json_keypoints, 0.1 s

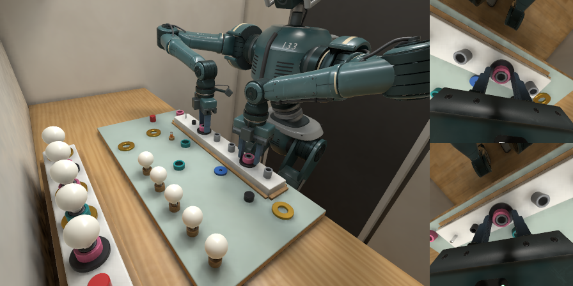R 330 -95 895, 0 0 -100, 26 97 0, 44. L 331 146 895, 0 0 -100, -26 97 0, 45. Base. Camera 775 523 1287, -54 -66 -52, -80 60 5
{"right": {"points": [330.0, -95.1, 1015.1, 321.5, -126.0, 895.1, 338.3, -64.1, 895.1]}, "left": {"points": [330.6, 146.0, 1015.4, 322.2, 176.9, 895.3, 338.9, 114.3, 895.4]}, "base": [0.0, 0.0, 0.000]}

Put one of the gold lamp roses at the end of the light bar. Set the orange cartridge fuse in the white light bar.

{"right": {"points": [330.0, -95.2, 1017.2, 321.6, -125.9, 897.1, 338.3, -64.0, 897.2]}, "left": {"points": [330.8, 146.3, 1016.9, 322.3, 176.9, 896.8, 338.9, 114.4, 897.1]}, "base": [-0.2, 0.0, 0.000]}
